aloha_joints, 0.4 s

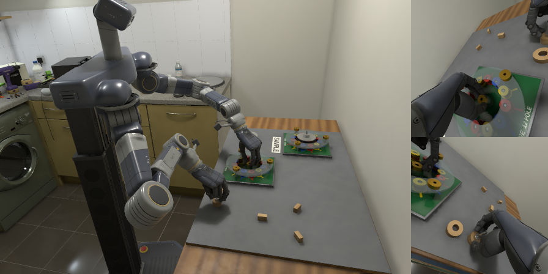R joints 64 63 -124 133 7 -93 99, 357 -195 46, 6 -3 -100, 94 -34 7, 21, tips 15 29 124, 24 65 125, 6 65 125, -10 40 67, -21 39 59. L joints 32 69 -93 92 59 -51 15, 504 5 56, 2 -1 -100, -65 76 -2, 16, tips 15 -32 124, 24 -62 125, 6 -62 125, -10 -43 56, -22 -42 51. Torso joints 614. Base. Camera 345 -1016 707, -1 89 -45, 100 -2 -6
[0.555, 1.199, -1.627, 1.605, 1.028, -0.884, 0.260, 0.16, 0.015, -0.032, 0.124, 0.024, -0.062, 0.125, 0.006, -0.062, 0.125, -0.010, -0.043, 0.056, -0.022, -0.042, 0.051, 1.114, 1.101, -2.163, 2.322, 0.126, -1.630, 1.719, 0.22, 0.015, 0.029, 0.124, 0.024, 0.065, 0.125, 0.006, 0.065, 0.125, -0.010, 0.040, 0.067, -0.021, 0.039, 0.059, 0.614, 0.000, 0.000, 0.000]

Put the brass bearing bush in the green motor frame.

[0.553, 1.198, -1.628, 1.594, 1.046, -0.877, 0.231, 0.02, 0.015, -0.033, 0.124, 0.024, -0.062, 0.126, 0.006, -0.061, 0.125, -0.011, -0.042, 0.056, -0.022, -0.042, 0.051, 1.114, 1.102, -2.161, 2.322, 0.127, -1.630, 1.719, 0.13, 0.015, 0.033, 0.124, 0.024, 0.061, 0.125, 0.006, 0.060, 0.125, -0.010, 0.040, 0.067, -0.020, 0.039, 0.059, 0.614, 0.000, 0.000, 0.000]
